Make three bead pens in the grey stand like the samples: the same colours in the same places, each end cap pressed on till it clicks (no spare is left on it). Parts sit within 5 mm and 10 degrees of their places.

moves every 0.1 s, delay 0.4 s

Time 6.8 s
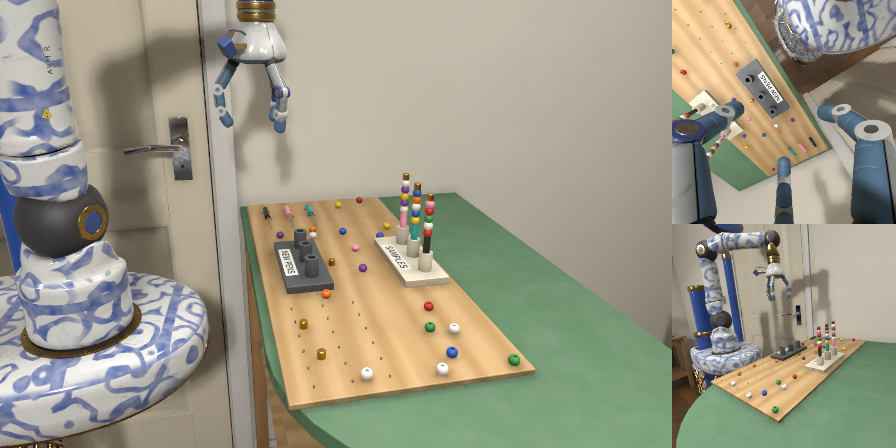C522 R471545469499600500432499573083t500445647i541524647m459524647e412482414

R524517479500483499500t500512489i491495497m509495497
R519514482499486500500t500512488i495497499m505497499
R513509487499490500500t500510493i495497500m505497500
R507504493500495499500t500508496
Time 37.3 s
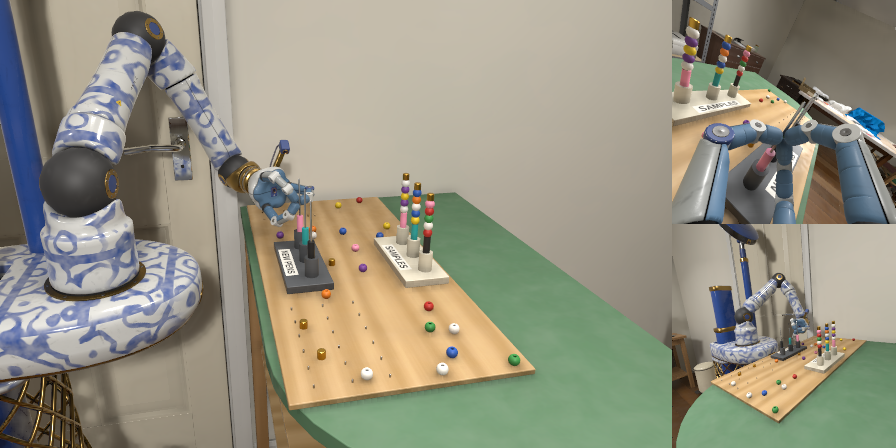C522 R483585484561502421421502439013t500484632i512507632m488507632e405514519

R491496514505503499500
R495498510511506497500
R499500507514508496500
R501501505515509495500
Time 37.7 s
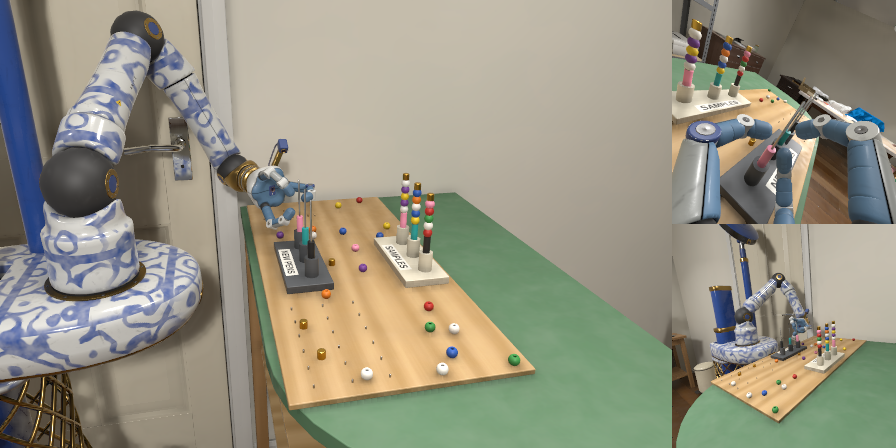C522 R481585486561502421421502439029t500477632i519511633m480512633e405514519

R503502504516509495500
R504503504516509495500e505494494
R504503503516510495500e505495494
R503503504515510495500
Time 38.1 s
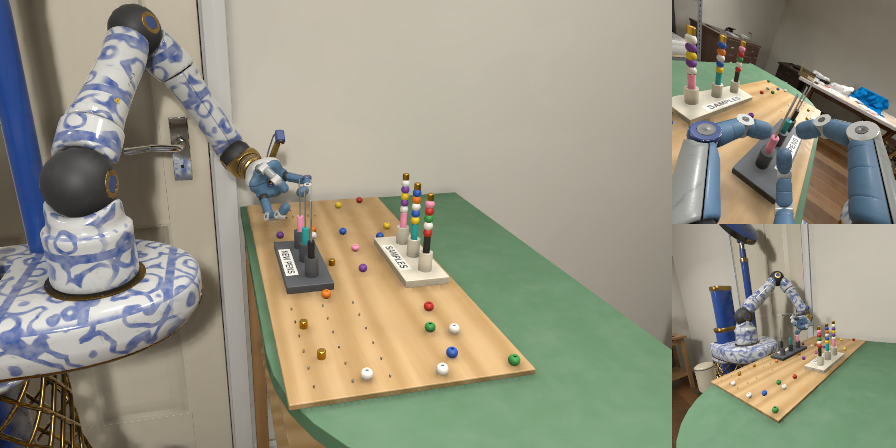C522 R479585490553514416416517449030t500477632i520511633m480512633e406510516

R504504504515510495500
R504504504515510495500
R504505504515510495500
R504505503515511495500
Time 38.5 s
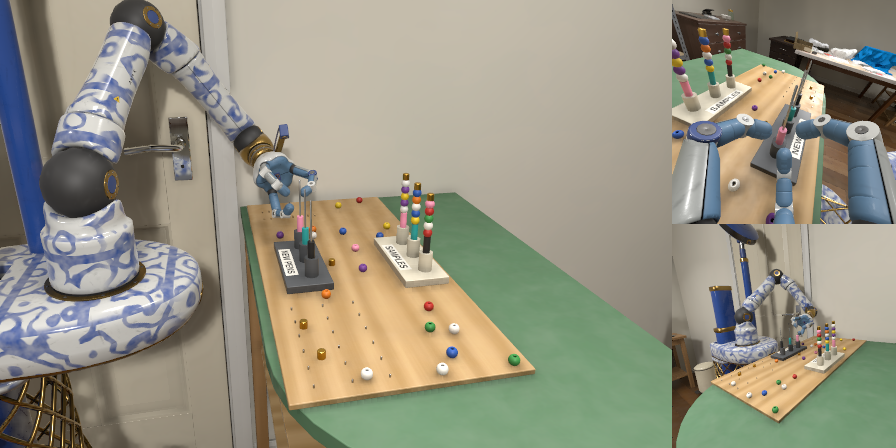C522 R480587492543530415411533467030t500477632i520511633m480512633e408508513

R504505503515511495500
R504504504515511495500
R504504504515511495500
R504505504515511495500
